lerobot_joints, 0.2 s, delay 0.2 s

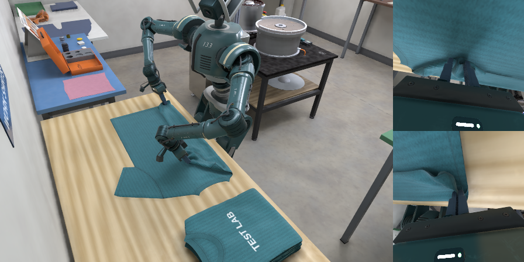R joints 79 70 -124 128 -99 55 -127, 213 -235 831, -29 24 -93, 0 -97 -25, 2. L joints 69 50 -100 97 95 -86 46, 329 250 831, -49 0 -87, -1 -100 1, 26. Torso joints 444. Base. Camera 789 1113 1751, -40 -68 -61, -87 49 2
{"right_j1.pos": 78.7, "right_j2.pos": 70.3, "right_j3.pos": -123.7, "right_j4.pos": 128.5, "right_j5.pos": -98.6, "right_j6.pos": 55.0, "right_j7.pos": -127.3, "right_grip.pos": 2, "left_j1.pos": 68.7, "left_j2.pos": 49.9, "left_j3.pos": -99.9, "left_j4.pos": 96.9, "left_j5.pos": 94.9, "left_j6.pos": -85.7, "left_j7.pos": 45.8, "left_grip.pos": 24, "t1.pos": 444.4, "forward.pos": 0.0, "left.pos": 0.0, "turn_left.pos": 0.0}

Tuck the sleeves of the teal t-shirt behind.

{"right_j1.pos": 78.7, "right_j2.pos": 70.4, "right_j3.pos": -123.7, "right_j4.pos": 128.4, "right_j5.pos": -98.5, "right_j6.pos": 55.0, "right_j7.pos": -127.4, "right_grip.pos": 0, "left_j1.pos": 68.6, "left_j2.pos": 49.8, "left_j3.pos": -99.9, "left_j4.pos": 96.7, "left_j5.pos": 94.9, "left_j6.pos": -85.6, "left_j7.pos": 45.7, "left_grip.pos": 18, "t1.pos": 444.4, "forward.pos": -0.1, "left.pos": 0.0, "turn_left.pos": 0.0}
